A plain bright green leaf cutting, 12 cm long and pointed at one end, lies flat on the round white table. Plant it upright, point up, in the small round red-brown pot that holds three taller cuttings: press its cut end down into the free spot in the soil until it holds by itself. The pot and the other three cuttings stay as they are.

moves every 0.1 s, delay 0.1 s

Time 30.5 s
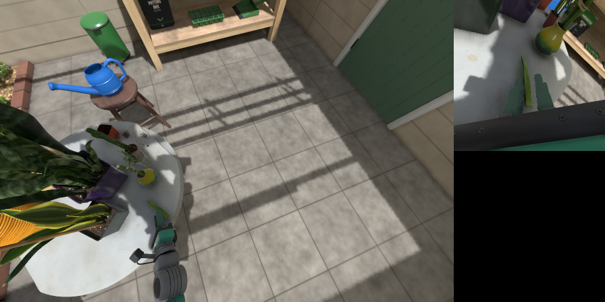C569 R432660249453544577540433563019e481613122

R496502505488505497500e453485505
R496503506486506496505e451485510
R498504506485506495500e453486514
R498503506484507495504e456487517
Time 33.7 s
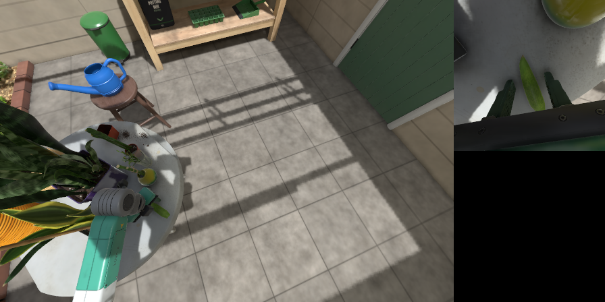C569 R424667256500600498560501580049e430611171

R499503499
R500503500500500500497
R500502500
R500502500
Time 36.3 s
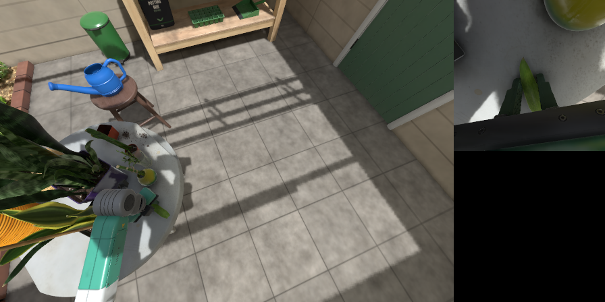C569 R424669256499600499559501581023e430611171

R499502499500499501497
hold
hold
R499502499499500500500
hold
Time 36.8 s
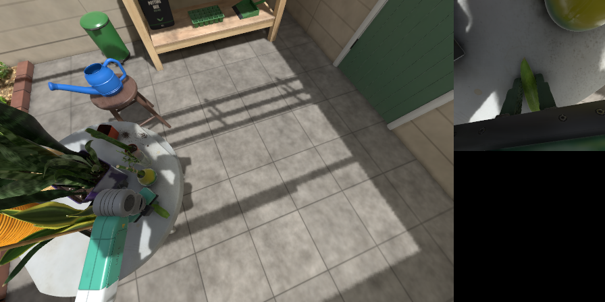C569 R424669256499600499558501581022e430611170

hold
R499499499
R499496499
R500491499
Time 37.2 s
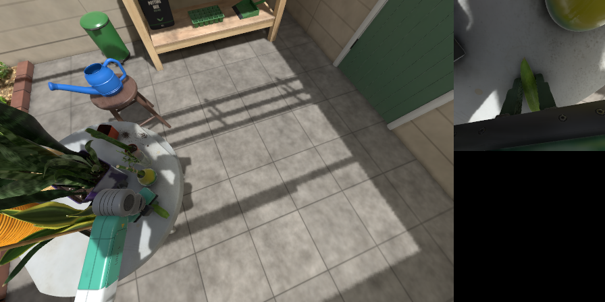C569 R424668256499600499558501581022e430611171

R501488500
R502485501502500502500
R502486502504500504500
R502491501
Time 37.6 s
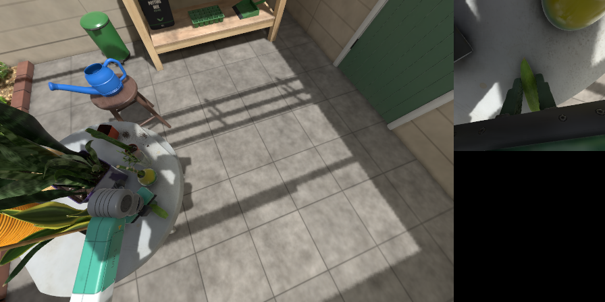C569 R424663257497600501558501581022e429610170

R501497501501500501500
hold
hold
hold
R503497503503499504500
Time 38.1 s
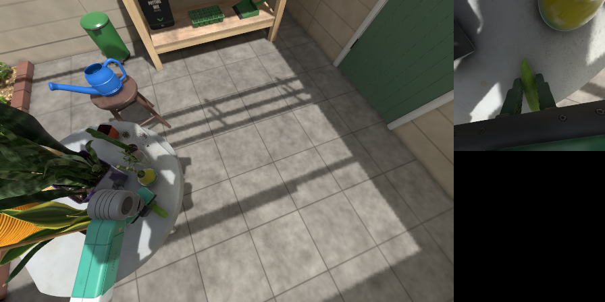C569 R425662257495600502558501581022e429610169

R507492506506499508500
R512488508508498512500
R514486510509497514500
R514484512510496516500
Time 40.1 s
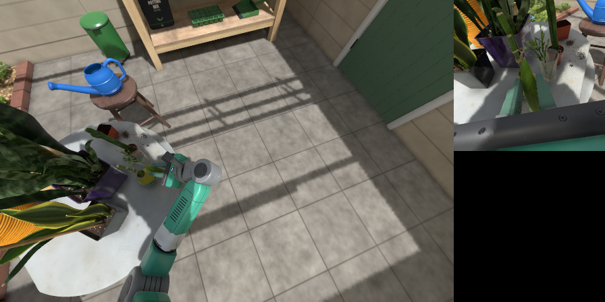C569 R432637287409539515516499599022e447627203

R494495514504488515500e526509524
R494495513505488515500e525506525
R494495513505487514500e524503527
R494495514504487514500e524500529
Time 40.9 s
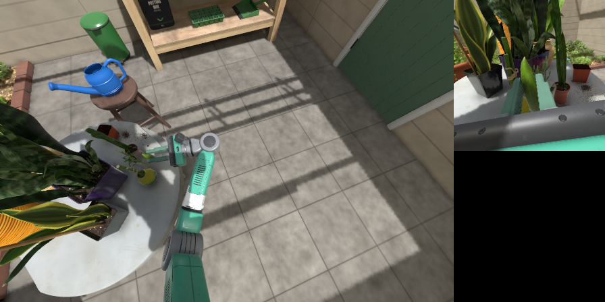C569 R428632298402501480480486597022e469630226

R498498505501496505500e509497512
Re505498506
hold
hold
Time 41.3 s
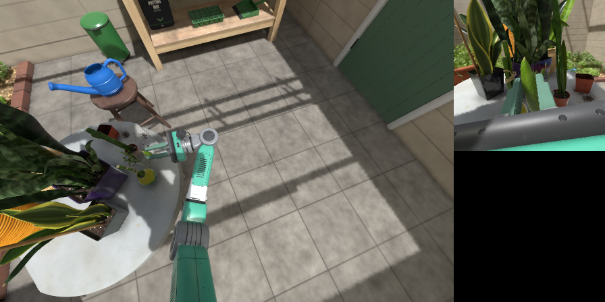C569 R427631300404493472474481595022e473629231

hold
hold
R495500507501499500500
R491500514
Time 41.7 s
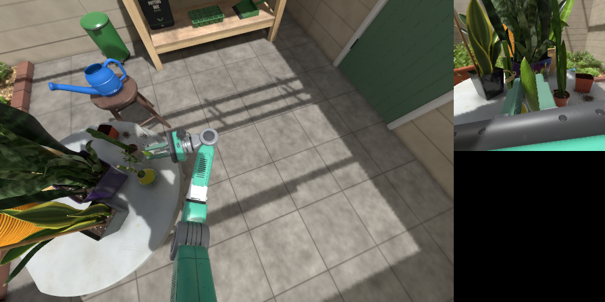C569 R427632300404493472474481595022e473629231

R486499522
R483500525
R480501525501499500500
R478501523e494473530
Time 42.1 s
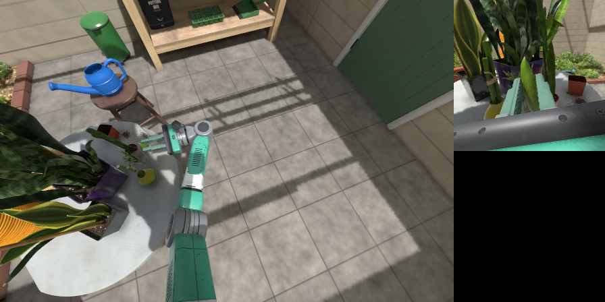C569 R420632310405492471473480594022e471623240

R474502516502500501500e491476523
R471504507502500502500
R474504499502500502500
R480503496502501502500
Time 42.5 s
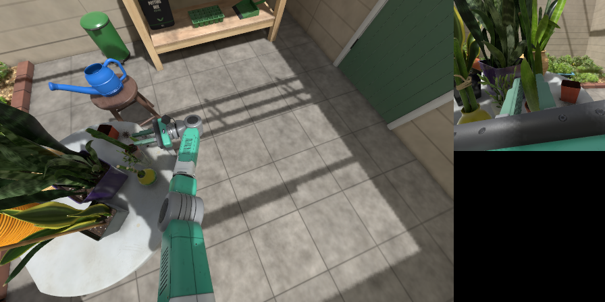C569 R409633315405490469472477593022e469612250

R485503496502501502500
R489502496
R495501499501500500500
hold
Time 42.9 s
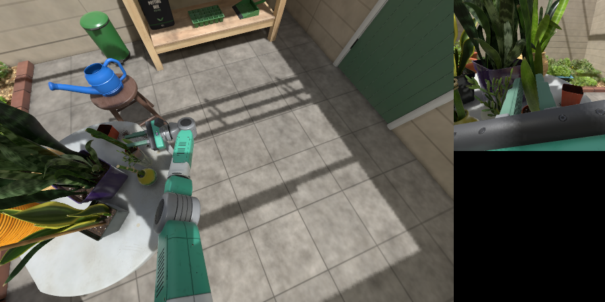C569 R403633313405489470473474593022e467612250

R500500500
hold
hold
R498501498497501499500
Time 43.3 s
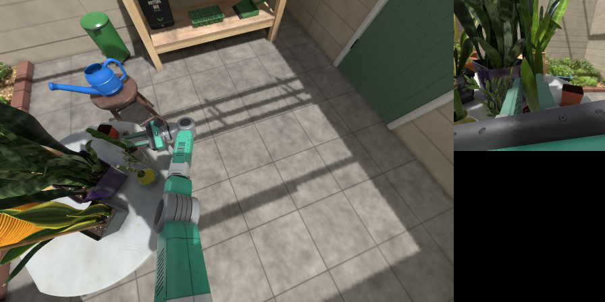C569 R403633313405489470473474593022e466611250

R496501496494501499500
R494502495492501498500
R494503496491502497500
R495503497493502497500
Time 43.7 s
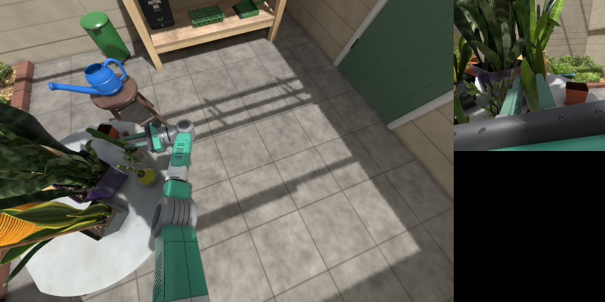C569 R401634312405489472474483595022e464613247

R496502496496502498500
R497501496498502499500
R498501497
R499501498
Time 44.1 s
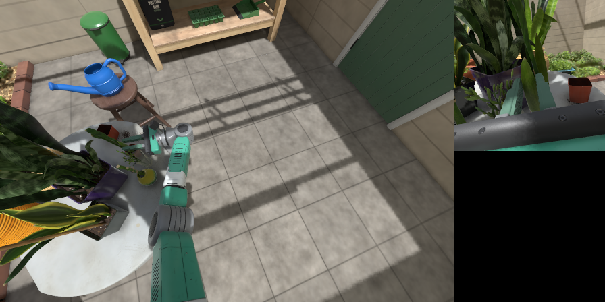C569 R400635310404490476477489597022e462616242

hold
hold
hold
R500500500499500499500
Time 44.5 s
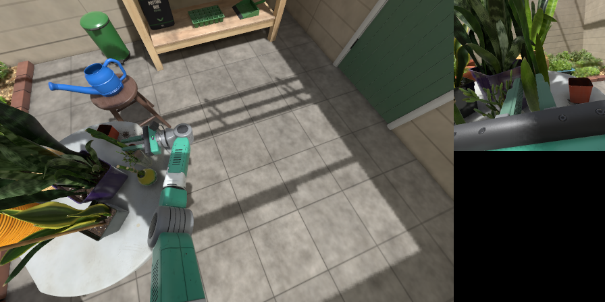C569 R400635310404490476477489597022e462617241

R499499501497500499500
R499499502497500499500
R499500503497500499500
hold
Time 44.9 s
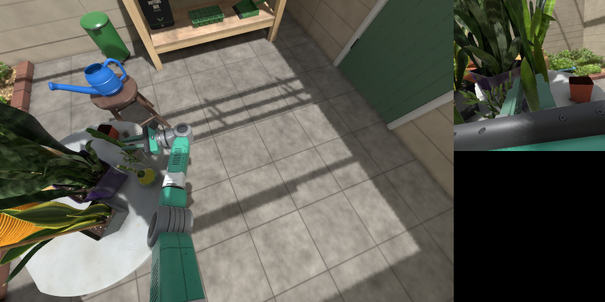C569 R399635311403490476477493597022e461616242

hold
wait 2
R500501500
R500502500501500499500
R500502500
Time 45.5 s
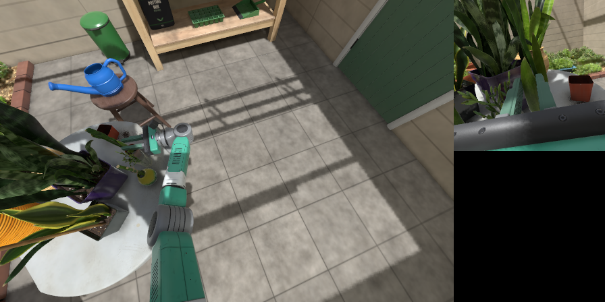C569 R399635311403490476477494597022e462616242

R500502500
R500502500
R500502500
R500503500
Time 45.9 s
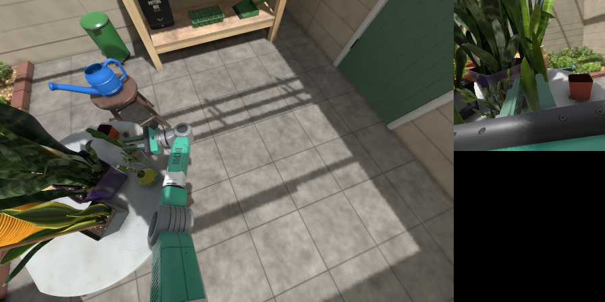C569 R399636311403491476477493597022e462616242

R500503500
R500502500
R500501501
hold
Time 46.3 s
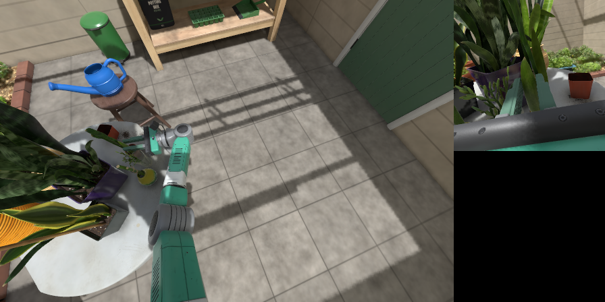C569 R399637311403491476477493597022e462616243

R500500500
hold
hold
R500500500500500500505
hold
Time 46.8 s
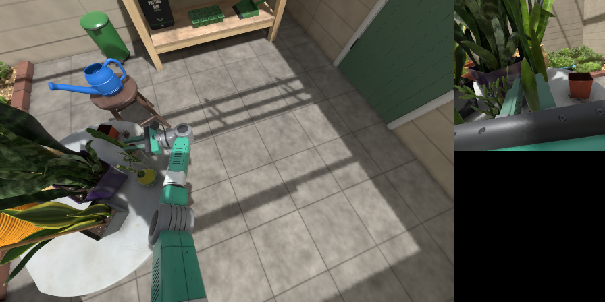C569 R399637311403491476476493597022e462616243

hold
hold
R500495500
R500490500
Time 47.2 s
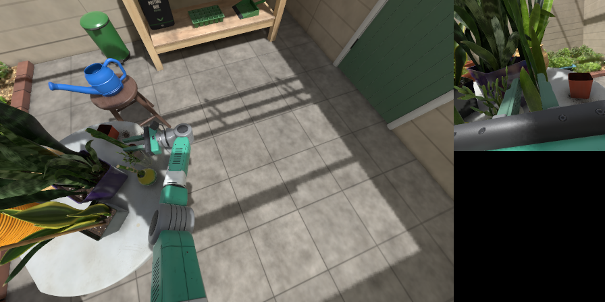C569 R399637311403491476476493597027e462616243

R500485499501500500500e497504493
R501483498503500501500
R503483495507500501500
R504484493510500501500
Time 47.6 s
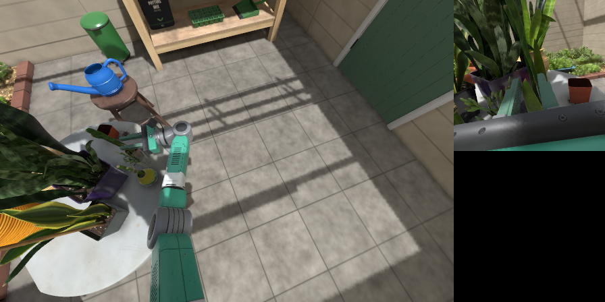C569 R399632311403492476477492597027e461617241

R504489492509500502500
R503494494506500502500
R502497496
R500499499
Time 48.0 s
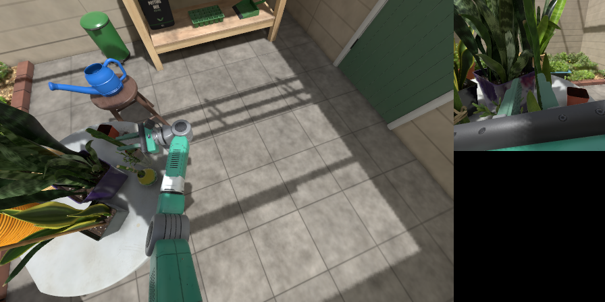C569 R401627308403493475477479595027e459619237

R500500500500500500500
hold
hold
R500500500500500500473
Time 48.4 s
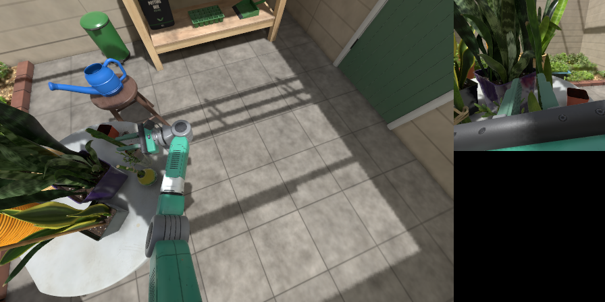C569 R401626308403493475477479595027e459620236

hold
hold
hold
R498500500
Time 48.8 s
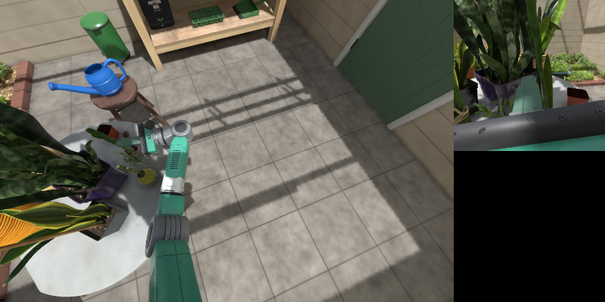C569 R401626308403493475477479595000e459620236

R496502499
R495503498
R497504498
R498504499
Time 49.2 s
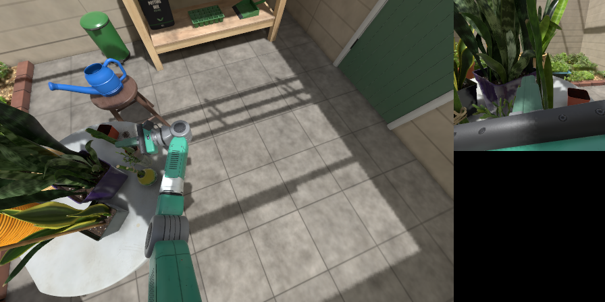C569 R400627307403493475477479595000e459620236

R499503500
R500502500
hold
R500501500
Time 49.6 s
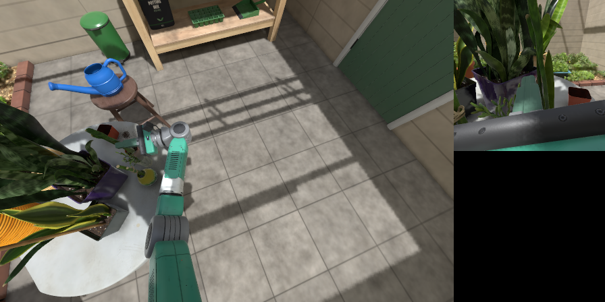C569 R399628307403493475477479595000e459620236

R500501500
hold
hold
hold
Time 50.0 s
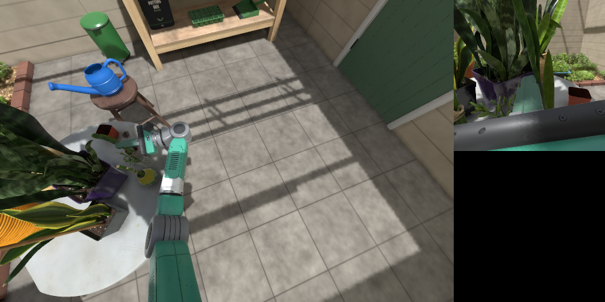C569 R399628307403493475477479595000e459620236

hold
hold
R500500500
hold
hold
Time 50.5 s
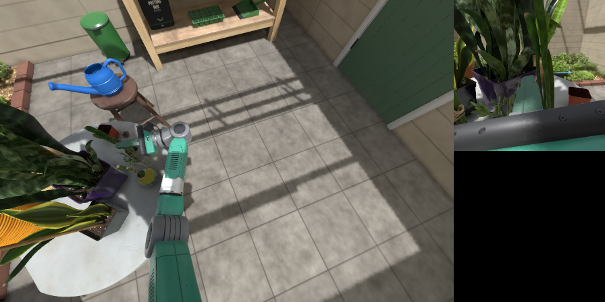C569 R399628307403493475477479595000e459620236

hold
hold
R500501500
hold
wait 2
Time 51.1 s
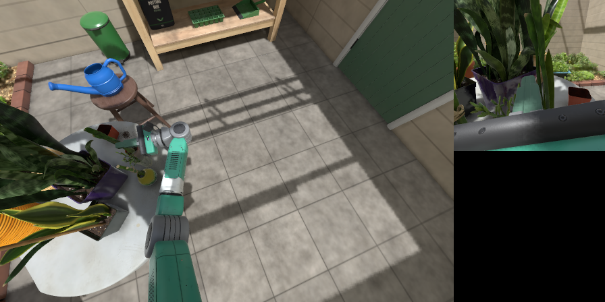C569 R399629307403493475477479595000e459620236

hold
R501500500
R501499500
hold
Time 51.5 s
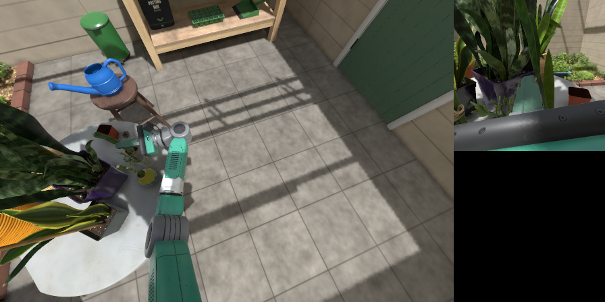C569 R400628307403493475477479595000e459620236

R500498500
R500497500
R502496501
R509496503
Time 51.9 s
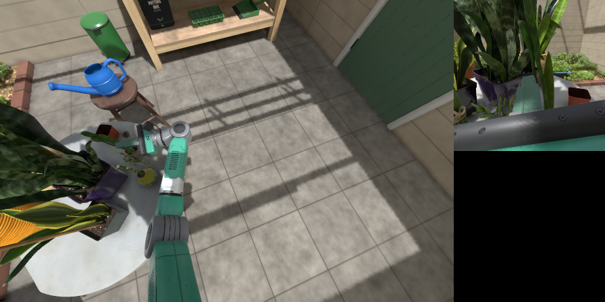C569 R400628307403493475477479595000e459620236

R517495505500500500510
R525494506500500500509
R530493507500500500535
R532491507
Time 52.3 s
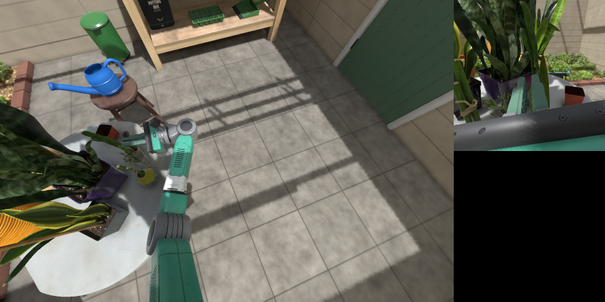C569 R406626309403493476477479595009e460619237

R532489507500500500540e512500508
R527491505e514502506
R521493503500499500510e514504505
R515494502e512503504
